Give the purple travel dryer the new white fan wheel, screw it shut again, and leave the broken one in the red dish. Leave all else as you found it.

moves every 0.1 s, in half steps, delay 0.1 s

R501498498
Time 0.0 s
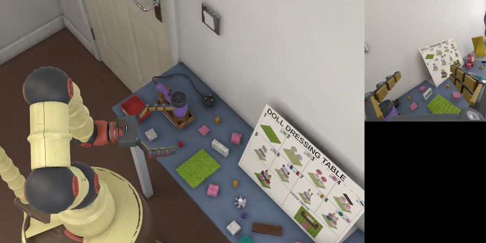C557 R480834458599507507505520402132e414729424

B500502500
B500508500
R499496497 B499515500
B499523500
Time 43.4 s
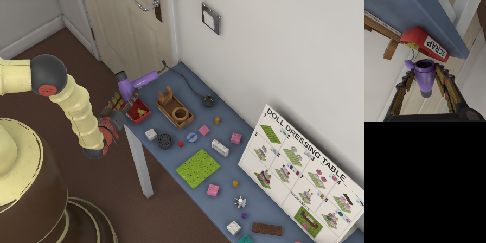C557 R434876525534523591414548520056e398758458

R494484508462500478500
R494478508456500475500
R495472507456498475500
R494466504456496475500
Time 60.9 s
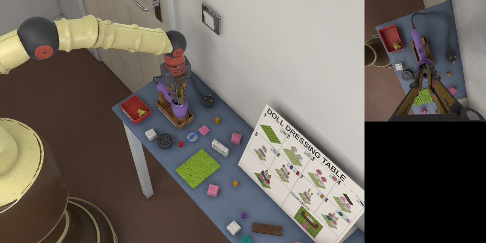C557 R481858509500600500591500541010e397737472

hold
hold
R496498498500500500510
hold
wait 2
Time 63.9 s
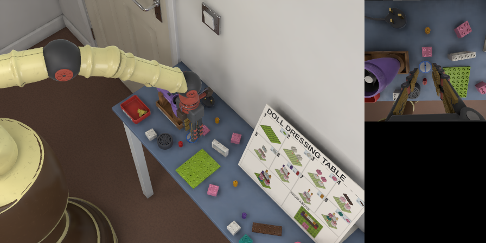C557 R491881487500600500565500424040e409751464

R498510499500500500478
R497522501
R497524501500498500500
R498518499
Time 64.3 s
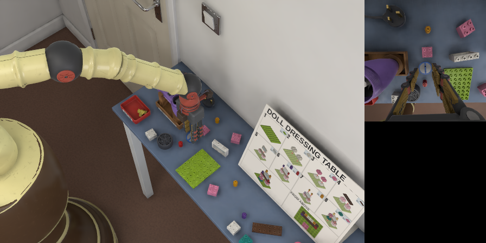C557 R491885487499600500565500424037e410753465

R496510498
hold
hold
R498494499501500498482
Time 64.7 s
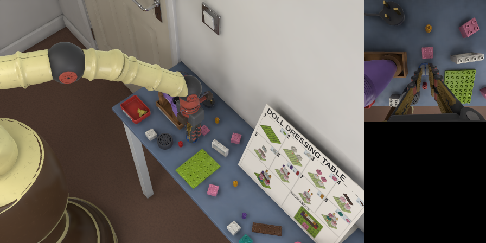C557 R491887487500600500565500424018e411755465

R498496499
hold
hold
hold
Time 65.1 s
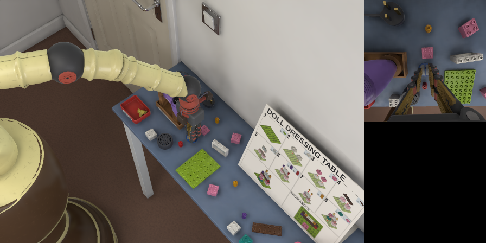C557 R491887487500600500565500424016e410754465

hold
hold
hold
hold
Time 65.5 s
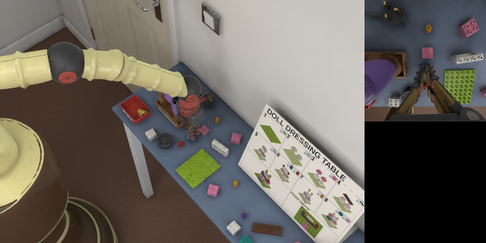C557 R491887487500600500565500424004e410754465

hold
hold
hold
hold
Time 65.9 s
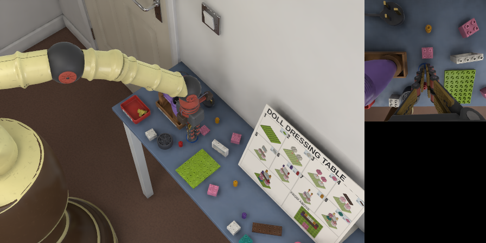C557 R491887487500600500565500424004e410754465

hold
R496494498
hold
Re500520500
hold
R498496499
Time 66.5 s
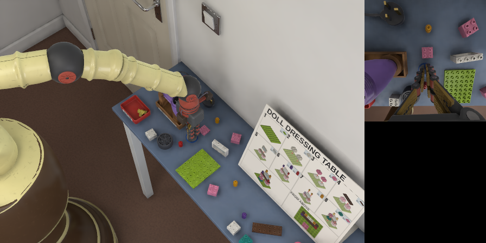C557 R491887487500600500565500424004e410755465

R498492499
R498474499500496500500
R498450499500486500500
R498422499501462498500
